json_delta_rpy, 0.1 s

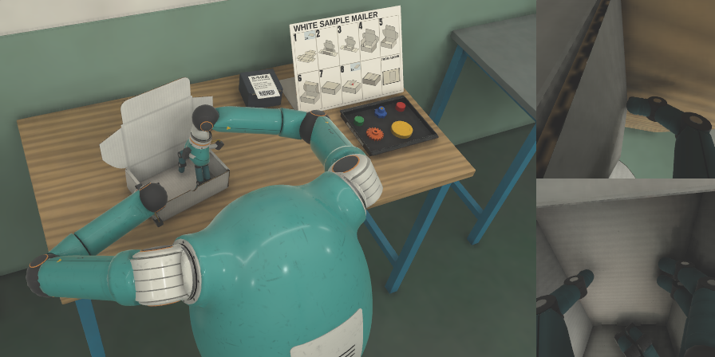R 488 -57 824, 3 18 -98, -100 -6 -5, 76, tips 0 -47 146, 12 46 146, -12 46 147. L 495 104 815, 64 -8 -77, -2 99 -11, 11, tips 0 10 128, 12 -19 129, -12 -19 130. Base. Camera -516 472 2123, 52 -42 -75, -54 -83 10

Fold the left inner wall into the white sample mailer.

{"right": {"grip": 0.61}, "left": {"position": {"x": -0.5, "y": -0.1, "z": -1.2}}}
